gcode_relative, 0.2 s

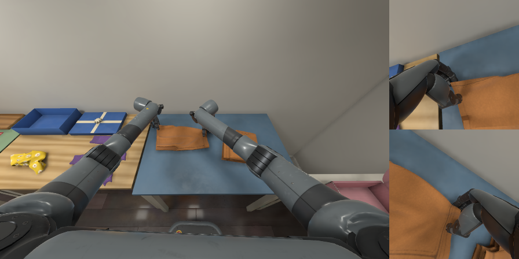R 646 -42 815, -40 6 -92, 90 -16 -40, 31, tips 17 23 123, 26 70 125, 6 70 124, -15 70 121. L 690 268 813, -28 -22 -93, -87 -36 34, 31, tips 17 -23 123, 26 -71 124, 6 -70 125, -15 -70 121. Base. Head 2 50. Camera 127 3 1461, 64 2 -77, 3 -100 0

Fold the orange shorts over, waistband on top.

T1 G91 G1 X2.4 Y-0.2 Z3.9 A0.0 B-0.5 C0.0 S32.7
T1 M100 (index) 0.4 1.1 0.0
T1 M100 (ring) -0.2 1.6 0.0
T2 G91 G1 X3.4 Y1.4 Z4.7 A0.0 B-1.0 C-0.5 S31.4
